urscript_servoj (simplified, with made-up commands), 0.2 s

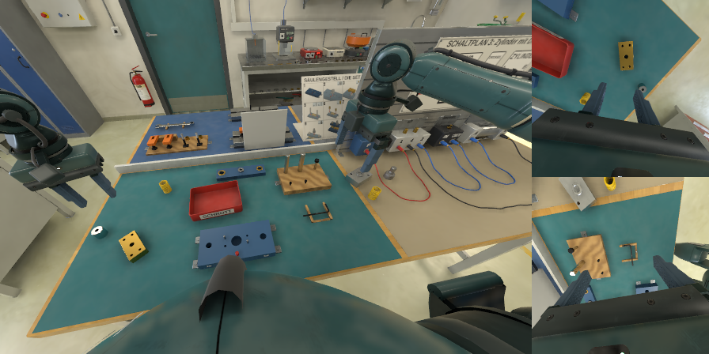R joints 96 62 -84 104 96 -100 129, 443 -305 233, 1 1 -100, -100 -8 -1, 110. L joints 122 63 -124 106 -77 82 -123, 435 332 195, 0 -1 -100, -33 94 -1, 48. Torso joints 432. Base. Head -10 45. Camera 109 -14 520, 70 -12 -71, -17 -99 0
right: servoj([1.6837, 1.0811, -1.4713, 1.8235, 1.6694, -1.7371, 2.2451])
right: rq_move(0)
left: servoj([2.1355, 1.1074, -2.1583, 1.8465, -1.3526, 1.4321, -2.1485])
left: rq_move(143)
set_torso([0.432])
set_base([0.000, 0.000, 0.0000])
set_head([-0.1731, 0.7855])

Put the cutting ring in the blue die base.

right: servoj([1.6846, 1.0812, -1.4710, 1.8237, 1.6700, -1.7384, 2.2453])
left: servoj([2.0139, 1.1697, -2.1405, 1.7681, -1.4306, 1.3789, -2.1938])
set_base([0.000, 0.000, 0.0001])
